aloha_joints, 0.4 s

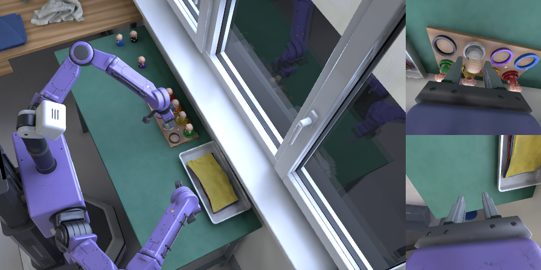R joints 150 61 39 115 83 93 -82, 469 -289 872, 14 2 -99, 99 10 14, 40. L joints 126 34 49 99 -57 -71 80, 572 176 799, 27 3 -96, -9 100 0, 48. Torso joints 555. Base. Camera 167 -734 2410, 28 42 -86, 92 -38 11
[2.206, 0.598, 0.849, 1.724, -0.991, -1.244, 1.391, 0.52, 2.621, 1.057, 0.688, 2.001, 1.450, 1.629, -1.439, 0.42, 0.555, 0.000, 0.000, 0.000]

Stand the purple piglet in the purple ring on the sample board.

[2.261, 0.607, 0.853, 1.745, -0.939, -1.285, 1.396, 0.52, 2.622, 1.058, 0.688, 2.001, 1.450, 1.629, -1.439, 0.42, 0.555, 0.000, 0.000, 0.000]
